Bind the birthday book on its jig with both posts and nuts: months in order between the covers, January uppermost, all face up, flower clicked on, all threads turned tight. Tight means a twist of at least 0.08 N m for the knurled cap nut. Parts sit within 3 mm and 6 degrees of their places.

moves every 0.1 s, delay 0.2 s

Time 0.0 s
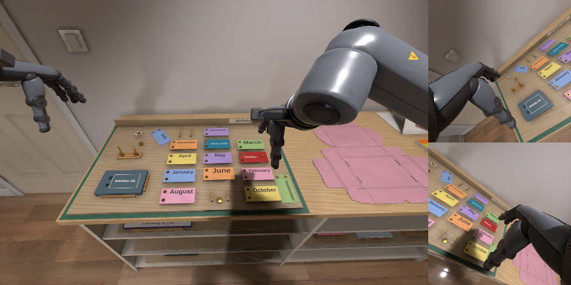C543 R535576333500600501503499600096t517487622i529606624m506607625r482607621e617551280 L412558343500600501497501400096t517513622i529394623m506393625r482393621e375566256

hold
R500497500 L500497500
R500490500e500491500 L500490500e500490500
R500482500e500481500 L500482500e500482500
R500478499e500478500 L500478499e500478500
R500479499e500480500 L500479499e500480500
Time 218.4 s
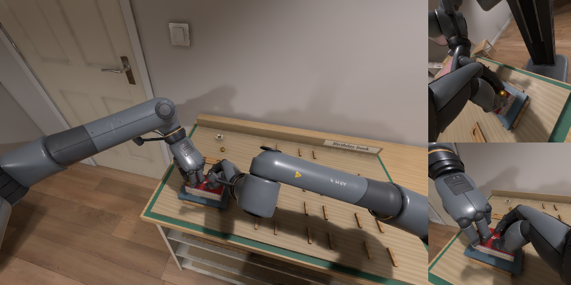C543 R497617335441579516526500597014t517532624i525562624m506562624r487540566e607581282 L482617336500600500420500560018t517471624i525437625m506437624r486458556e400568297

L501501500500451500500r500501505
L501501500500451500500r500500506
L501501499500452499500t499497500i500503500m500502500r500501508
L501500499500453499500t499494500i499506500m500505500e491510482
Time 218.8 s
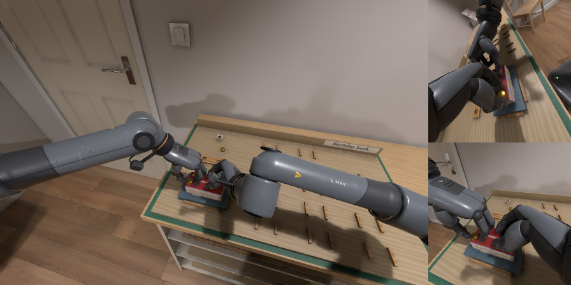C543 R498617335441579516526500597014t517532624i525562624m506563624r487540566e607581282 L482617336499600500400499500021t517473624i525434625m506435624r487459559e388564285

L501500500500454500500
L501500501501466500500t500497500i499506500m500505500
Rm500501502 L501501501501482500500t501500500i500501500m500505500
L500501500500491500500t501494498i500503499m500501499
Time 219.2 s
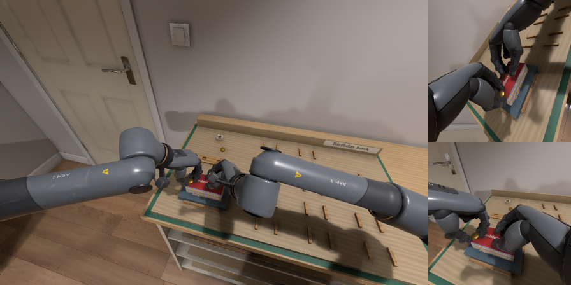C543 R498617335441579516526500597014t517532624i525562624m506563624r487540566e607581283 L482617336500600499428500430014t516470624i525439625m506438625r487460567e384567278

L500501500500495500500t502488497i500504498m500502498r500500498
L500501500500512500500t502487496i500505498m500502498r500500497
Rm500502501 L500501500500535500500t502489497
L499500501500546500500t502489497m500504499r500500497
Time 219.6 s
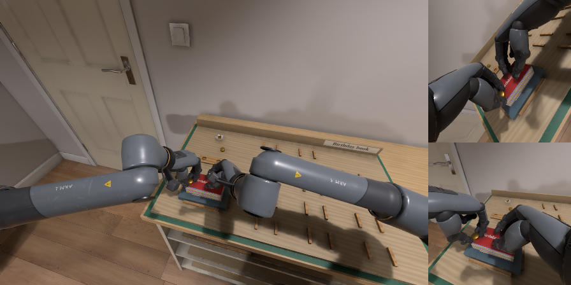C543 R498617335441579516526499597014t517532624i525562624m506562625r487540566e607581283 L482617336501600500436500423013t516469624i525440625m506439624r487460566e384571277

L499500501500547500500t501488497i499506498r500500497
L500500501500548500500t501487496i499507498m500505498
L500500501500550499500r500500497
L500500501499551499500t501487496
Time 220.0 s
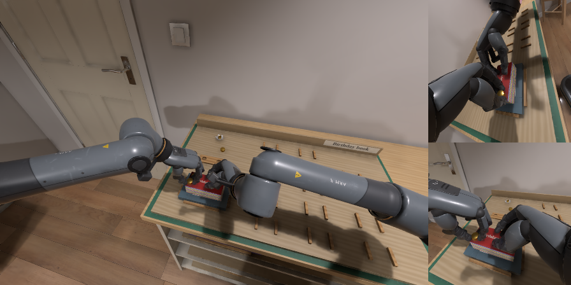C543 R498617335441579516526499597014t517532624i525562624m506562625r487540566e607581283 L482617336499600500402499478012t517468623i525440625m506440624r487459562e384563280

L501499501499551499500r500500497
L501499501500550500500
Rm500502501 L501500500500550500500t500488497r500499498
L501500500500538500500t500495499i500503499m500502499r500499500
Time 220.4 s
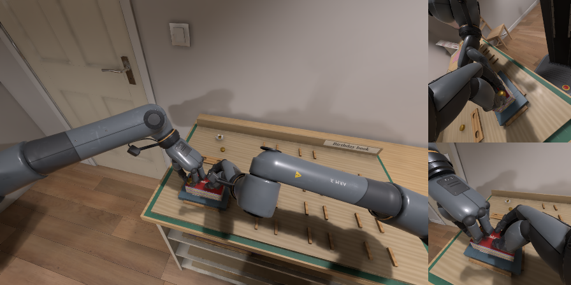C543 R498617335441579516526499597013t517532624i525562624m506562625r487540566e607581282 L482617336500600500409500543011t517468623i525439625m506440624r487459559e394566292

L501499500500520501500t500501500i500499500m500499500r500500501
Rm500503501 L500500500500509501500
L500500500500505500500t500501500i500498500m500498500r500501501
L500500500500489500500t500501500i500498500m500497500
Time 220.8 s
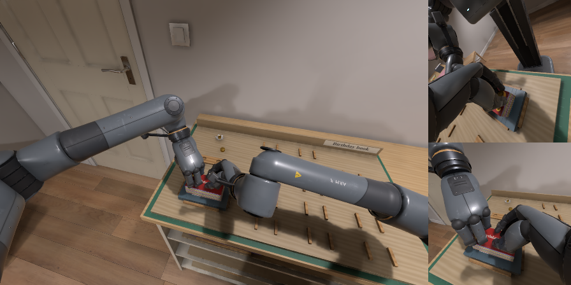C543 R497617335441579516526499597013t517532624i525562624m506562625r487540566e607581282 L482617336501600501445500583014t517469624i525438625m506439624r487459559e404568301

L500500500500468501500t500502500i500497500m500497500e477497483
L500500500499455501500t500502499i500497500
L500500500499451500500i500497500r500500501
L500501500500450500500t500501500i500499500m500499500r500500504e468488469
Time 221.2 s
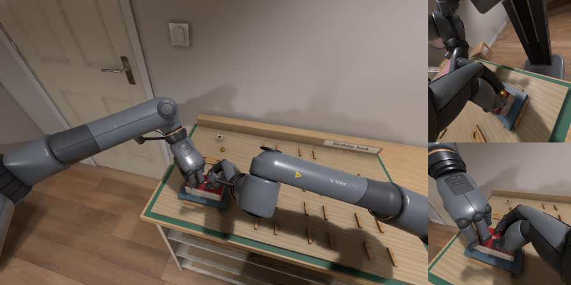C543 R497617335441579516526500597014t517532624i525562624m506562624r487540566e607581282 L482617336500600501424499564019t517471624i525436625m506436624r487460559e401568298

L500500500500450500500r500500505
L500500499500451500500r500500505
L500501499500453500500i500502499r500500504e483500475
L501501499501453499500t500495500i499506500m500504500e490514479
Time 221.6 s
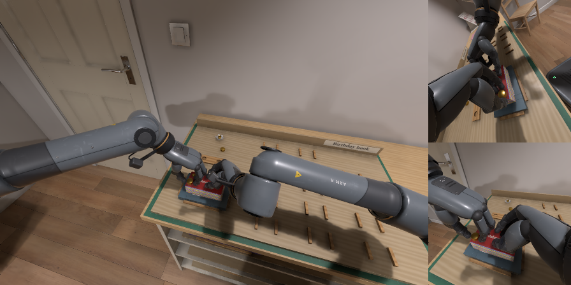C543 R498617335441579516526500597014t517532624i525562624m506562624r487540566e607581282 L482617336499600500400499496021t517472624i525434625m506435624r487460563e388563286

L501500500501453500500
L501499501501462500500t500495500m500505500
L501500501501477499500t500501500i500501499m500505500
L501500501500488500500m500505500
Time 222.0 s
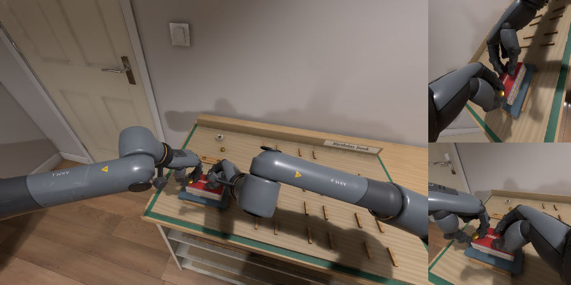C543 R498617335441579516526500597014t517532624i525562624m506562624r487540566e607581283 L482617336500600499421499439016t517470624i525438625m506437624r487460566e384567278

L500500501500493500500t501495499i500503499m500501500
L500501500500506500500t501489497i499506499m500501498r500500498
Rm500502501 L500501499500529501500t501488497r500500497
L499501500500544500500m500502499
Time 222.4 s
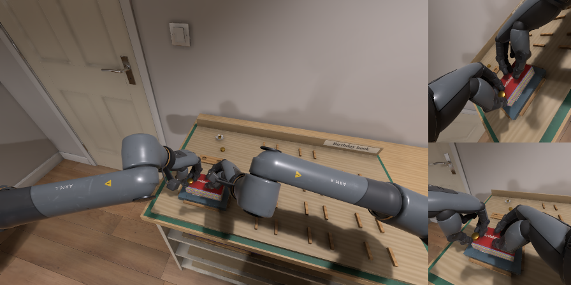C543 R497617335441579516526500597014t517532624i525562624m506562624r487540566e607581282 L482617336501600500437500422014t516471624i525440624m506441625r487460566e385571277

L499501501500547499500t501489497i499507498m500503499r500500497
Rm500501501 L499500502500548499500t501488497i499508498m500504499r500500497
L500499501500550500500t501486496i499509497m500505498
Rm500501502 L500499501500550499500r500500497
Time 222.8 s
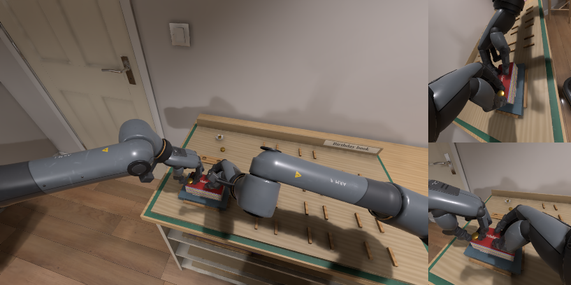C543 R498617335441579516526500597014t517532624i525562624m506563624r487540566e607581283 L482617336500600500404500473012t517468623i525440625m506440624r487460563e384564280

L500500501500550499500
L500499501500551500500r500499497
L501499501500551500500
Rm500502501 L501499501499541500500
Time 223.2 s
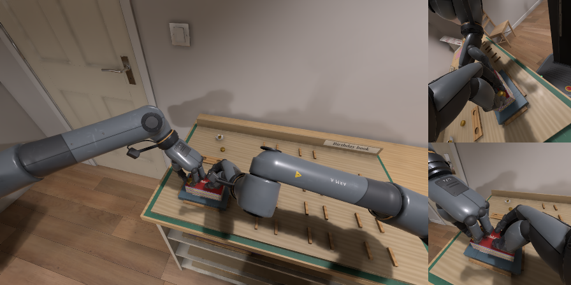C543 R498617335441579516526499597013t517532624i525562624m506562625r487540566e607581283 L481617336501600501411500545011t516468623i525440625m506440624r487460560e393566291

L501499501499521501500r500499498
L500499500500507501500
L500499500
hold
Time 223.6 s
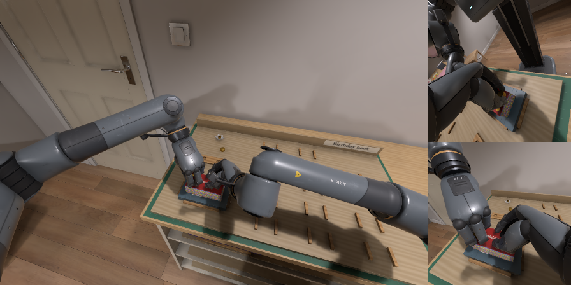C543 R497617335441579516526499597013t517532624i525562624m506561625r487540566e607581282 L481617336500600500441500580011t516468623i525440625m506440624r487459558e404569300

hold
Rm500503501
hold
L501500501
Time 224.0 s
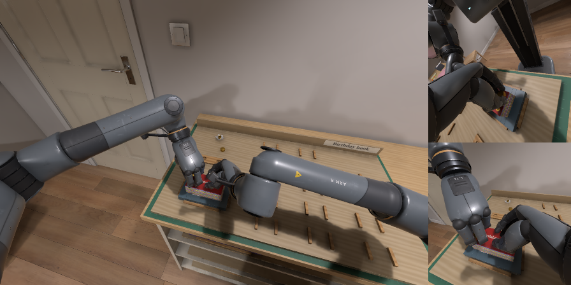C543 R498617335441579516526499597013t517532624i525562624m506562625r487540566e607581282 L482617336500600500442500581011t516468623i525440625m506440624r487458556e404569300

Rm500503501
hold
hold
L501499500500502500500t501493498i500505498m500502499
Rm500502501 L501499500500504500500t500499500i500501500m500501500
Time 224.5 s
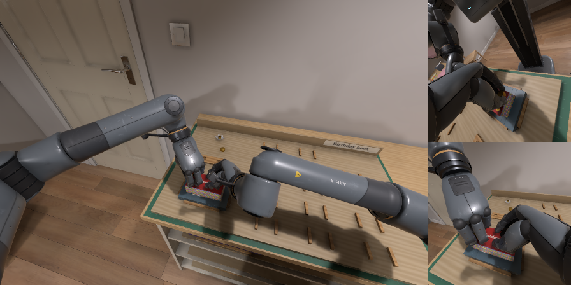C543 R498617335441579516526499597014t517532624i525562624m506562624r487540566e607581283 L482617336500600500442500581011t516468623i525440625m506440624r487458556e405569301

L500500501500506500500t500501500i500499500m500499500
L500500501500502500500t500501500i500498500m500498500
L500500500500483500500t500502500i500498500m500497500
L500500499500462500500t500502500i500497500m500497500
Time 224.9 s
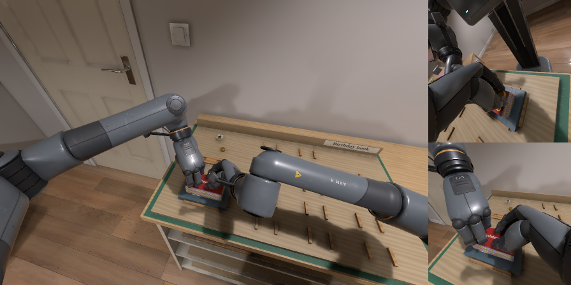C543 R498617335441579516526500597014t517532624i525562624m506563624r487540566e607581282 L482617336500600500446500584014t517470624i525439625m506440625r487458556e406569301

L499500499500453500500t500503500i500497500m500497500e466494472
L500501499500451500500i500498500
L500501500500450500500t500500499i500498500r500501503
Rm500501502 L500500500500450500500t500499500m500499500r500501505
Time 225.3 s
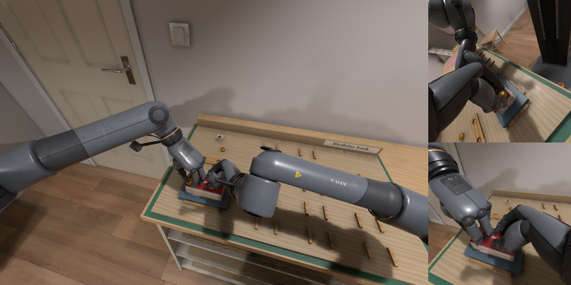C543 R498617335441579516526500597014t517532624i525562624m506563624r487540566e607581282 L482617336500600500415500552019t517472624i525436625m506436624r487458556e397568294

L500501499500451500500r500500507
L501501499500451499500t500498500i500504499m500502500r500501508e486506476
L501501499500451499500t500495500i499506500m500505500
L501500500501454500500t500495500
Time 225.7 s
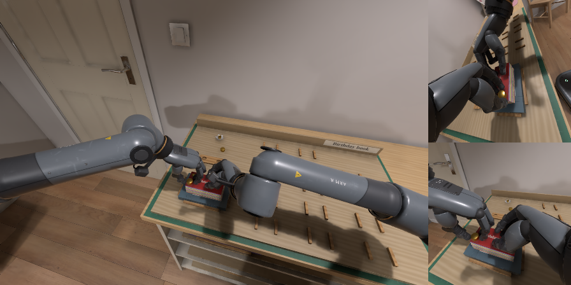C543 R498617335441579516526500597014t517532624i525562624m506562625r487540566e607581283 L482617336499600500404499472021t517472624i525434625m506435624r487459562e386564282

Rm500502501 L501500500501468500500t501500500i500505500m500505500
L501500501501483500500t500501500i500501500m500505500
L501501501500491500500t501495499i500503499m500501499
L500501500500497500500t501488497i500504498m500502498r500500498
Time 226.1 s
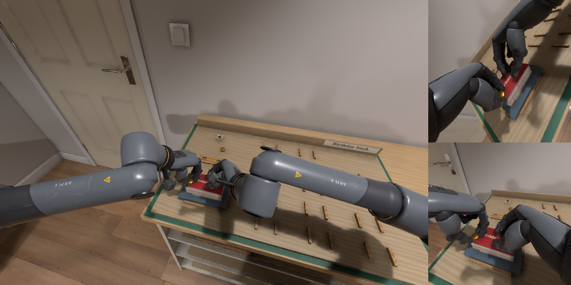C543 R498617335441579516526499597014t517532624i525562624m506562625r487540566e607581282 L482617336500600500434500425015t516471624i525440625m506440625r487460567e384571277

L499501500500517500500t502486496i500505498r500500497
Rm500502500 L500501500500538500500t502490497
L500500501500547500500t502490497m500503499r500500497e500481509
L499500501500548500500t501489497i499507498m500504498r500500497
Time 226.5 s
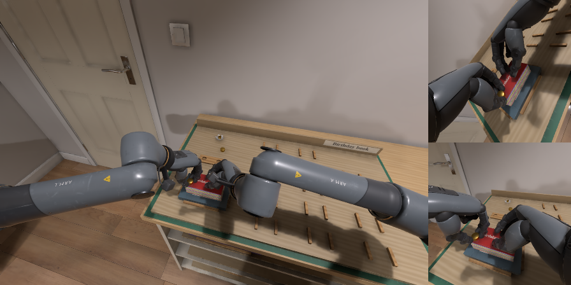C543 R498617335441579516526499597014t517532624i525562624m506562625r487540566e607581283 L482617336500600500430500429012t516469623i525440625m506440624r487460565e384571277

L500500501500549499500t500488497
L500500501500550499500t500487497i499508498m500505499r500500497
L500499501500551500500m500504499
Rm500502501 L501499501499551500500r500500497
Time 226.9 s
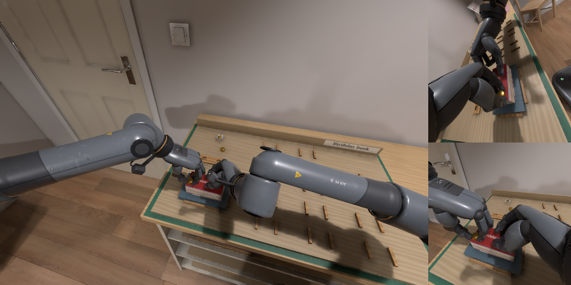C543 R497617335441579516526500597014t517532624i525562624m506562624r487540566e607581283 L482617336500600501400500491012t517468623i525440625m506440624r487460562e387565283

L501500501499551500500
Rm500502502 L501500501500548500500t500490497i499507498r500499498
L501500500500534500500t500496499i500503499m500502499r500500501
L501500500500517500500t500501500i500499500m500499500
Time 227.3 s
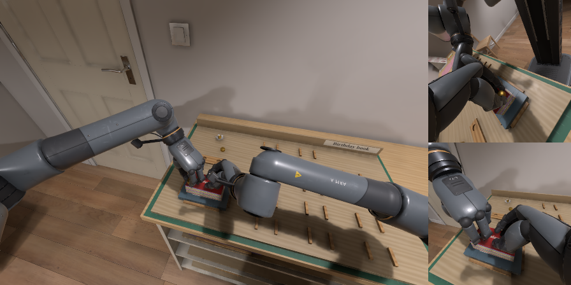C543 R498617335441579516526500597014t517532624i525562624m506562624r487540566e607581282 L482617336501600500427500568011t517468624i525440625m506440624r487460558e399569296

Rm500502502 L500500500500508501500t500501500
Lt500501500i500498500m500497500
L501500500500485500500t500502500i500498500m500497500
L501500500500464500500t500504500i500496500m500496500e474495481
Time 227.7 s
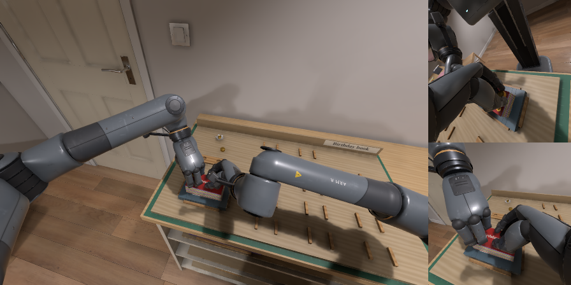C543 R498617335441579516526499597014t517532624i525562624m506562625r487540566e607581283 L482617336501600501446500584015t518470624i525439625m506439625r487460559e406570301

L499500500499454500500
L499500499500451500500t499502500i500497500r500500501
Rm500503501 L500501500500450500500t499499500r500500503
L500501500500451500500r500500505
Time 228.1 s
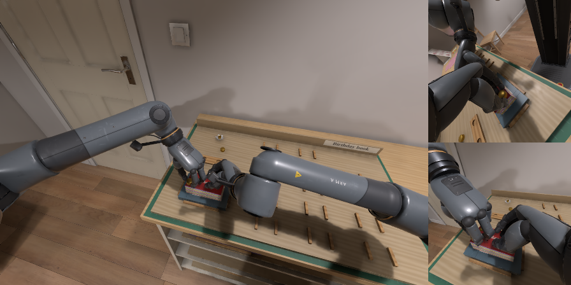C543 R498617335441579516526500597013t517532624i525562624m506562625r487540566e607581282 L482617336500600500411500546022t518474624i525435625m506435624r487460559e397568294

L500500500500452500500r500500505
L501500500500452500500t500497499i500504499m500502500r500500505
L501501500500453499500t500494499i499507499m500505500
L501501500501454499500t500494500
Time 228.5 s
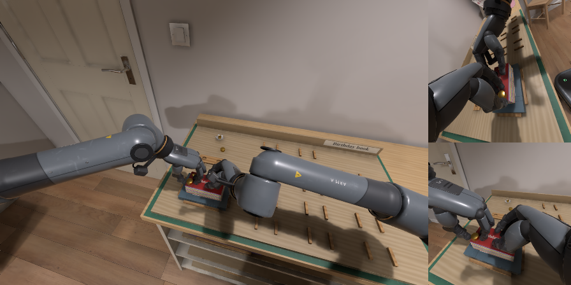C543 R498617335441579516526500597014t517532624i525562624m506562625r487540566e607581283 L482617336499600500403499475022t517472624i525434625m506435625r487460565e386565282

L501500500501464500500t501500500i500505500m500505500
L501499500501480500500t501501500i500499500m500505500
L501500501500490500500m500505500
L500501501500494500500t501493498i500502499m500501499
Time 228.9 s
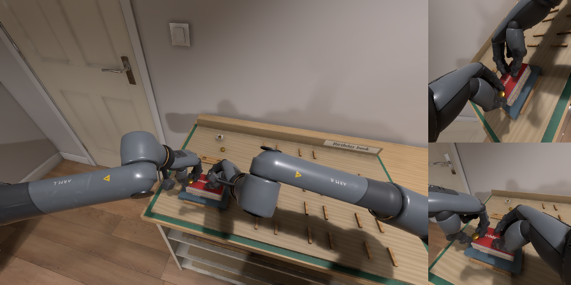C543 R498617335441579516526500597014t517532624i525562624m506562625r487540566e607581283 L482617336500600500433500426015t516471624i525440625m506440625r487460567e384569278

L500501500500510500500t501488497i500505499m500501498r500500497
L500501499500533500500t501489498
L500500501500545500500t501492499r500500497
L499500502500547500500t500492499m500503499r500500497
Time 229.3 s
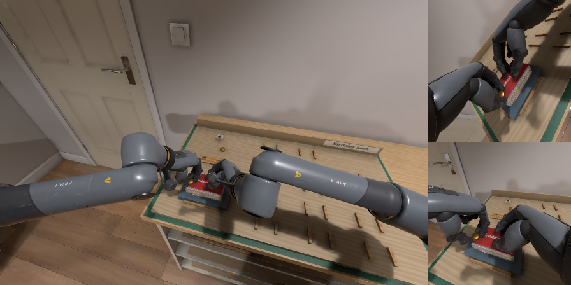C543 R498617335441579516526499597014t517532624i525562624m506562625r487540566e607581283 L482617336500600500428500431013t517470623i525440624m506441624r487460566e384570278

L499500501500548500500t500490498i500505499m500504499r500500497
L500500500500549499500t500489497i500506498m500505498r500500497
L500500500500550499500t500488497i499507498r500500497
L500500501500551500500t501487496m500506497
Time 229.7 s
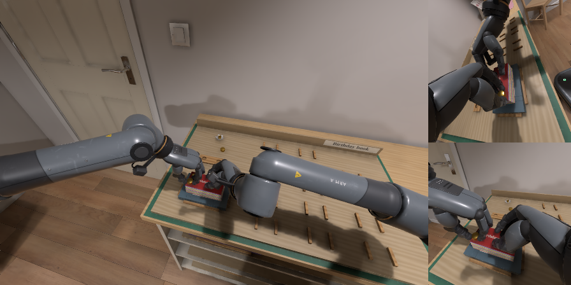C543 R498617335441579516526499597014t517532624i525562624m506562625r487540566e607581283 L482617336500600501400500495012t517469624i525440625m506441625r487460562e386563283

L501500501500551500500r500499497
L501500501500550501500
L501499501499537501500i499507497r500499498
L500499500499517501500
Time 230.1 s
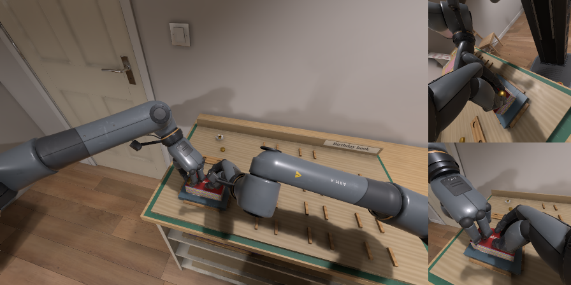C543 R498617335441579516526499597014t517532624i525562624m506562625r487540566e607581282 L482617336501600501418500557011t517468624i525440625m506441624r487460559e397567295

L500500500
Lt500487496m500505498r500499499
hold
hold
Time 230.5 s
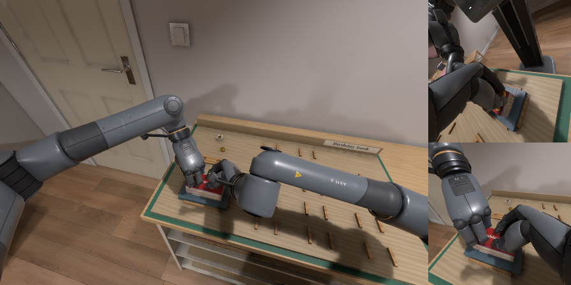C543 R498617335441579516526500597014t517532624i525562624m506562624r487540566e607581282 L482617336501600500441501581011t517468624i525440624m506441624r487459557e404568300

hold
L500499500500503500500t500490497i500507498m500505498
L500499500500505500500t500496499i500503499m500502499
L500500500500506500500t500501500i500499500m500499500
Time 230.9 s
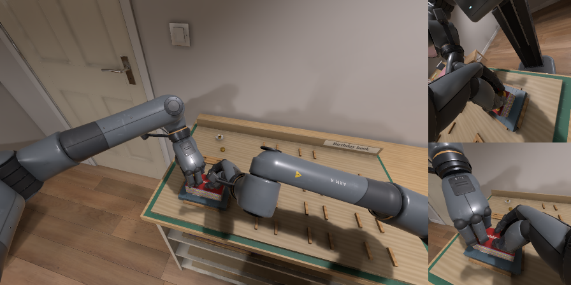C543 R498617335441579516526500597014t517532624i525562624m506562625r487540566e607581282 L482617336500600500441500581011t517468624i525440624m506441624r486458557e404568301

L500500500500502500500t500501500
L500500500500483500500t500501500i500498500m500498500
L500500500500462500500t500502500i500498500m500498500e473495480
L500500500500453500500t500503500i500497500m500497500
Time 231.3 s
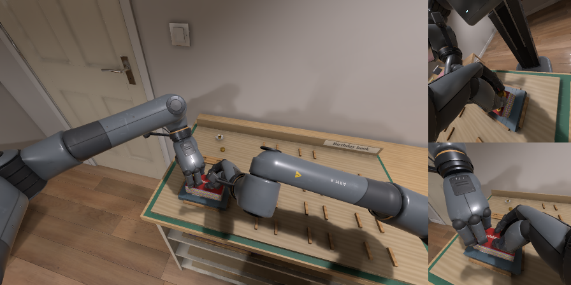C543 R497617335441579516526500597014t517532624i525562624m506562625r487540566e607581282 L482617336500600500446500584015t517470624i525438625m506440625r486458557e406569301

L500500499500451500500i500497500
L500501499500450500500t500501500i500499500m500497500r500500501
L500501500500451500500i500499500r500501505
L500501500500452500500t500499500m500498500
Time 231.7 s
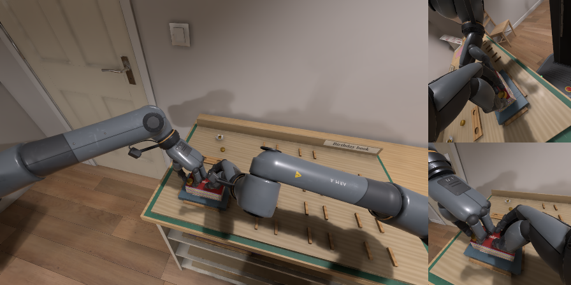C543 R498617335441579516526500597014t517532624i525562624m506562625r487540566e607581282 L482617336500600500407500536020t517473624i525435625m506437625r486458557e393566291

Rm500502501 L500501500500453500500t500496500i500502500m500503500r500502509
L501500499500453500500t500494500i500504500m500505500e491510483
L501500499501454500500t500494500i500504500
L501500500501466499500t500499500i500505500m500505500
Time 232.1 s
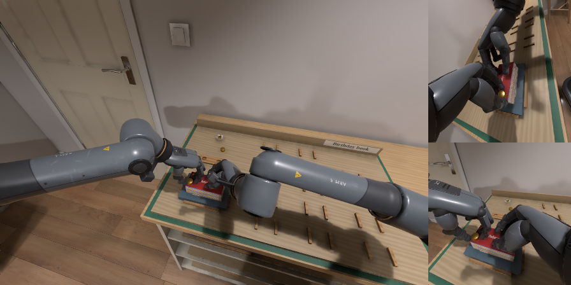C543 R498617335441579516526500597014t517532624i525562624m506562625r487540566e607581283 L482617336499600499410499457019t517471624i525436625m506436625r487460564e384563281

L501500501501482499500i500503500m500501500
L501500501500491500500t502491497i500502499m500503498r500500499
L500501501500494501500t503482495i500504498m500505497r500500497
L500501500500512501500t503476492i499507497m500509496
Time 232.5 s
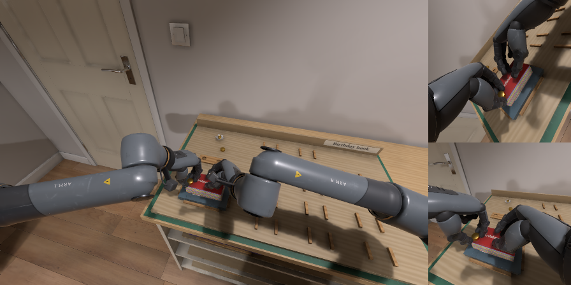C543 R498617335441579516526500597014t517532624i525562624m506562624r487540566e607581283 L482617336501600500434501425015t516471624i525439625m506440625r487460567e384569277

L500500500500535500500t503479493i499509497r500500497
L500500501500546499500r500500497
Rm500501501 L500501501500547499500r500500497
L500500501500548500500t501481493r500500497
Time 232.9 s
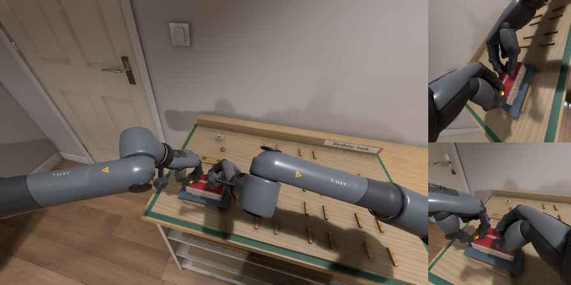C543 R498617335441579516526499597014t517532624i525562624m506562624r487540566e607581283 L482617336500600500416500446011t517467623i525439624m506440624r487460563e384566278

L500500501500550500500
L501500501500551499500r500500497
L501500500499550500500
Rm500502502 L501500500500550500500
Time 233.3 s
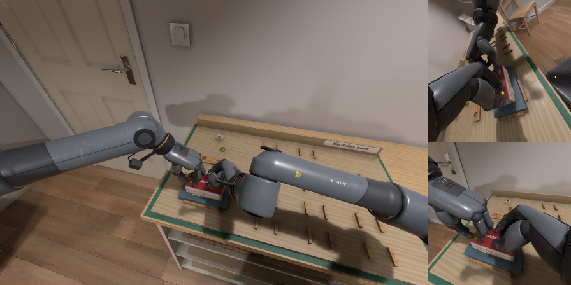C543 R498617335441579516526499597013t517532624i525562624m506562624r487540566e607581283 L482617336500600501401500516011t517467623i525439624m506441624r487460560e388563286

L501499500500550500500t501483494i499508497m500507496r500499499
L501499501500538501500t500492498i500504499m500503499
L501499501500520501500t500501500i500499500m500499500r500500501
L500499500500509501500
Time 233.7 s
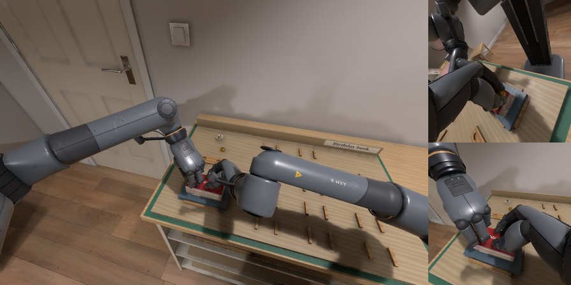C543 R498617335441579516526499597013t517532624i525562624m506561625r487540566e607581282 L482617336501600500436500577011t517467623i525439624m506441624r487459558e401568298

Rm500503501 L500500500500505501500t500501500i500499500m500498500
Rm500503501 L500500500500489501500t500501500i500498500m500498500
Rm500503501 L500501500500467501500t500502500i500497500m500497500e476497482
L499501499500454500500
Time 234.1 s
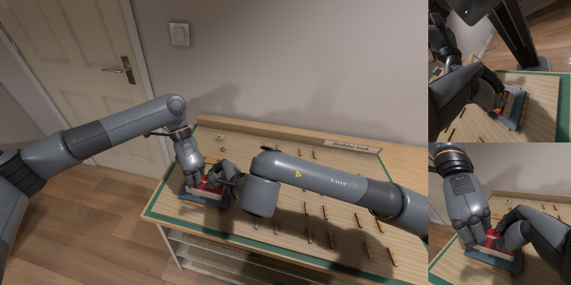C543 R498617335441579516526499597013t517532624i525562624m506562625r487540566e607581283 L482617336501600500447500585015t518469624i525437625m506439625r487460559e406568302

L499500499500451500500i500499500
Rm500504501 L500500500499451500500i500501500m500499500e469488470
L501501500499451500500i500501500m500498500r500500502
L500501500500451500500r500500503
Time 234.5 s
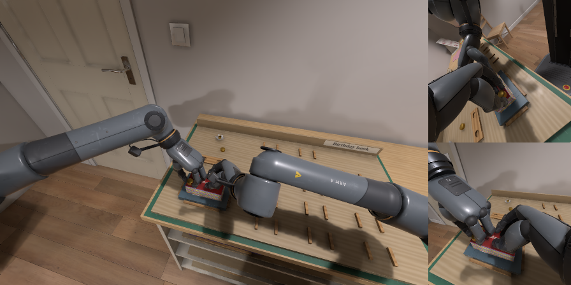C543 R498617335441579516526500597014t517532624i525562624m506562625r487540566e607581283 L482617336500600501405499532019t518471624i525435625m506436625r487460559e394567292

L500500500501452500500t499499500m500501500r500500506e483500475
Rm500502502 L501500499500453500500t499495500i500504500m500505500r500500506e490515480
L501500500500453500500r500500505
L501500501501461499500t500499500i500505500m500505500
